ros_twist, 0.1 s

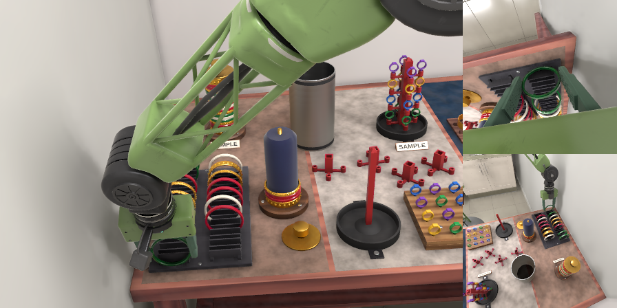R 984 211 893, 18 -21 -96, 75 66 0, 69. Base. Camera 464 584 1515, 56 -60 -57, -77 -63 -10

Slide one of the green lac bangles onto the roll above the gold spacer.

twist: {linear: {x: -0.001, y: -0.001, z: 0.008}, angular: {x: 0.00, y: 0.00, z: 0.00}}
gripper: {position: 0.064}
cmd_vel: {linear: {x: 0.000, y: 0.000}, angular: {z: 0.00}}
